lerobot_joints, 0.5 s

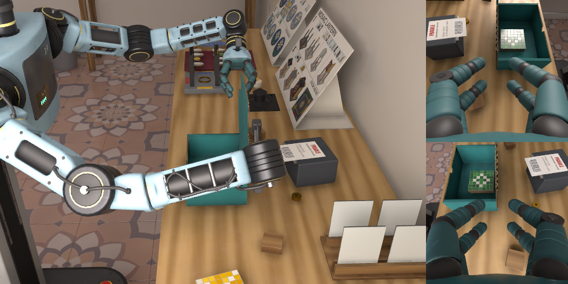R joints 61 29 -27 53 91 -99 13, 599 -194 167, 0 78 -63, 100 0 -1, 30, tips 19 -23 131, 19 23 131, -19 23 131, -19 -23 131. L joints 62 31 -32 54 96 -96 14, 598 194 169, 0 -78 -63, -100 0 0, 29, tips 19 23 131, 19 -23 131, -19 -23 131, -19 23 131. Torso joints 655. Base. Camera 496 -1034 766, 2 85 -53, 100 -3 -1
{"right_j1.pos": 60.7, "right_j2.pos": 28.6, "right_j3.pos": -26.8, "right_j4.pos": 52.6, "right_j5.pos": 91.0, "right_j6.pos": -98.9, "right_j7.pos": 13.5, "right_grip.pos": 26, "right_thumb_x.pos": 18.6, "right_thumb_y.pos": -22.9, "right_thumb_z.pos": 131.0, "right_index_x.pos": 18.6, "right_index_y.pos": 22.8, "right_index_z.pos": 131.1, "right_middle_x.pos": -18.6, "right_middle_y.pos": 22.9, "right_middle_z.pos": 131.1, "right_ring_x.pos": -18.6, "right_ring_y.pos": -22.9, "right_ring_z.pos": 130.7, "left_j1.pos": 61.9, "left_j2.pos": 31.2, "left_j3.pos": -32.5, "left_j4.pos": 53.7, "left_j5.pos": 96.0, "left_j6.pos": -96.3, "left_j7.pos": 13.7, "left_grip.pos": 26, "left_thumb_x.pos": 18.6, "left_thumb_y.pos": 23.0, "left_thumb_z.pos": 131.0, "left_index_x.pos": 18.6, "left_index_y.pos": -22.7, "left_index_z.pos": 130.9, "left_middle_x.pos": -18.6, "left_middle_y.pos": -22.7, "left_middle_z.pos": 130.9, "left_ring_x.pos": -18.6, "left_ring_y.pos": 22.8, "left_ring_z.pos": 130.9, "t1.pos": 655.2, "forward.pos": 0.0, "left.pos": 0.0, "turn_left.pos": 0.0}

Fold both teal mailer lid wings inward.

{"right_j1.pos": 59.2, "right_j2.pos": 27.1, "right_j3.pos": -27.2, "right_j4.pos": 54.9, "right_j5.pos": 90.1, "right_j6.pos": -96.4, "right_j7.pos": 14.9, "right_grip.pos": 18, "right_thumb_x.pos": 18.6, "right_thumb_y.pos": -17.9, "right_thumb_z.pos": 131.0, "right_index_x.pos": 18.6, "right_index_y.pos": 17.8, "right_index_z.pos": 131.1, "right_middle_x.pos": -18.6, "right_middle_y.pos": 17.9, "right_middle_z.pos": 131.1, "right_ring_x.pos": -18.6, "right_ring_y.pos": -19.0, "right_ring_z.pos": 130.7, "left_j1.pos": 60.7, "left_j2.pos": 29.8, "left_j3.pos": -32.9, "left_j4.pos": 55.3, "left_j5.pos": 95.3, "left_j6.pos": -94.3, "left_j7.pos": 15.0, "left_grip.pos": 18, "left_thumb_x.pos": 18.6, "left_thumb_y.pos": 18.0, "left_thumb_z.pos": 131.0, "left_index_x.pos": 18.6, "left_index_y.pos": -17.7, "left_index_z.pos": 130.9, "left_middle_x.pos": -18.6, "left_middle_y.pos": -17.7, "left_middle_z.pos": 130.9, "left_ring_x.pos": -18.6, "left_ring_y.pos": 17.8, "left_ring_z.pos": 130.9, "t1.pos": 655.2, "forward.pos": -0.1, "left.pos": 0.0, "turn_left.pos": 0.0}
